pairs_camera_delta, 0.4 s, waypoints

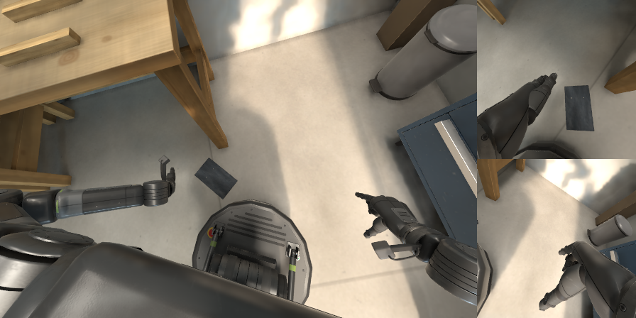R 378 166 483, 7 40 91, 7 -91 40, 72, tips 15 -12 123, 15 106 124, 6 44 75, -10 40 66, -22 38 60. L -228 93 710, 57 7 82, 82 9 -57, 30, tips 56 -104 75, 27 -143 97, 4 -153 102, -17 -145 97, -39 -123 85. Base. Head 15 50. Camera 1012, -12 -23 -97

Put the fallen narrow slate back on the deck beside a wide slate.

R: position x=+0 y=+0 z=+0 grip=-1 thumb thumb_x=+0 thumb_y=+0 thumb_z=+0 index index_x=+0 index_y=+0 index_z=+0 middle middle_x=+0 middle_y=+0 middle_z=-1 ring ring_x=+0 ring_y=+0 ring_z=+0 little little_x=+0 little_y=+0 little_z=+0 | L: position x=+7 y=-8 z=+57 rotation rx=+5.4 ry=+1.3 rz=-25.1 grip=-1 thumb thumb_x=+1 thumb_y=+0 thumb_z=+0 index index_x=+0 index_y=+0 index_z=+0 middle middle_x=+0 middle_y=+0 middle_z=+0 ring ring_x=+0 ring_y=+0 ring_z=+0 little little_x=+0 little_y=+0 little_z=+0 | base forward=+0 left=+0 turn_left=+0.0
